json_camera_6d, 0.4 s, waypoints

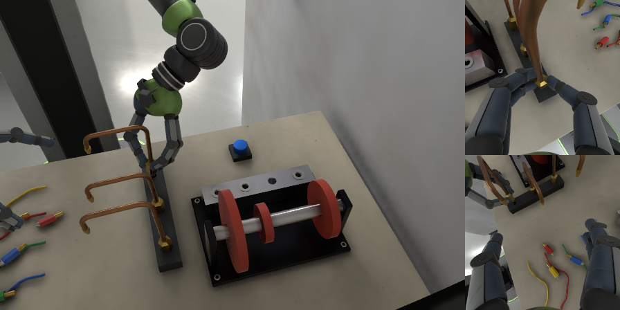R -321 38 641, 68 47 57, -10 83 -56, 126, tips 0 -75 146, 12 74 147, -12 74 147. L -154 11 764, -14 98 10, -97 -16 18, 10, tips 0 13 144, 12 -12 146, -12 -16 146. Base. Camera 658, 1 -65 -76
{"right": {"position": [-0.321, 0.038, 0.641], "rotation": [0.730, -0.319, -0.604, -0.099, 0.825, -0.556], "gripper": 0.126, "thumb": [0.000, -0.075, 0.146], "index": [0.012, 0.074, 0.147], "middle": [-0.012, 0.074, 0.147]}, "left": {"position": [-0.154, 0.011, 0.764], "rotation": [-0.197, 0.070, -0.978, -0.970, -0.159, 0.184], "gripper": 0.010, "thumb": [0.000, 0.013, 0.144], "index": [0.012, -0.012, 0.146], "middle": [-0.012, -0.016, 0.146]}, "base": [0.000, 0.000, 0.000]}

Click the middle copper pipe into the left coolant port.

{"right": {"position": [-0.321, 0.038, 0.641], "rotation": [0.730, -0.320, -0.605, -0.099, 0.825, -0.556], "gripper": 0.126, "thumb": [0.000, -0.075, 0.146], "index": [0.012, 0.074, 0.147], "middle": [-0.012, 0.074, 0.147]}, "left": {"position": [-0.101, -0.007, 0.731], "rotation": [0.039, 0.096, -0.995, -0.989, 0.145, -0.025], "gripper": 0.000, "thumb": [0.000, -0.002, 0.138], "index": [0.012, -0.002, 0.142], "middle": [-0.012, 0.000, 0.140]}, "base": [0.000, 0.000, 0.000]}
